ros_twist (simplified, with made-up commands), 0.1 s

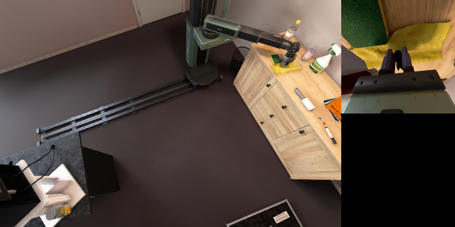R 595 511 841, 13 6 -99, 7 100 7, 20. Base. Camera 1227 -703 2144, -37 4 -93, 31 95 -8

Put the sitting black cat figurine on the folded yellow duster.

twist: {linear: {x: 0.000, y: 0.000, z: -0.056}, angular: {x: 0.00, y: 0.00, z: 0.00}}
gripper: {position: 0.014}
cmd_vel: {linear: {x: 0.000, y: 0.000}, angular: {z: 0.00}}
